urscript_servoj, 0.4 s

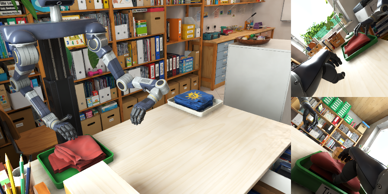R joints -2 -45 -8 90 7 44 -11, 322 -141 72, 77 4 -64, 64 4 77, 57, tips 15 10 123, 21 82 125, 4 82 125, -13 82 121, -28 84 109. L joints 25 38 -22 57 73 -98 -93, 528 134 143, -1 -38 -93, 3 93 -38, 27, tips 15 -26 124, 21 -67 125, 4 -68 125, -13 -68 122, -27 -70 109. Torso joints 632. Base. Camera 1348 -528 717, -69 62 -38, 68 73 -5
servoj([-0.0370, -0.7835, -0.1460, 1.5622, 0.1258, 0.7701, -0.1912]) # right
rq_move(103) # right
set_thumb([0.015, 0.010, 0.123]) # right
set_index([0.021, 0.082, 0.125]) # right
set_middle([0.004, 0.082, 0.125]) # right
set_ring([-0.013, 0.082, 0.121]) # right
set_little([-0.028, 0.084, 0.109]) # right
servoj([0.4310, 0.6686, -0.3886, 0.9929, 1.2692, -1.7106, -1.6170]) # left
rq_move(185) # left
set_thumb([0.015, -0.026, 0.124]) # left
set_index([0.021, -0.067, 0.125]) # left
set_middle([0.004, -0.068, 0.125]) # left
set_ring([-0.013, -0.068, 0.122]) # left
set_little([-0.027, -0.070, 0.109]) # left
set_torso([0.632])
set_base([0.000, 0.000, 0.0000])

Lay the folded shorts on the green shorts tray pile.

servoj([-0.0361, -0.7853, -0.1470, 1.5734, 0.1258, 0.7541, -0.1934]) # right
rq_move(72) # right
set_thumb([0.016, -0.001, 0.122]) # right
set_index([0.021, 0.083, 0.126]) # right
set_middle([0.005, 0.082, 0.125]) # right
servoj([0.4310, 0.6692, -0.3885, 0.9935, 1.2694, -1.7112, -1.6161]) # left
set_base([0.000, 0.000, -0.0001])
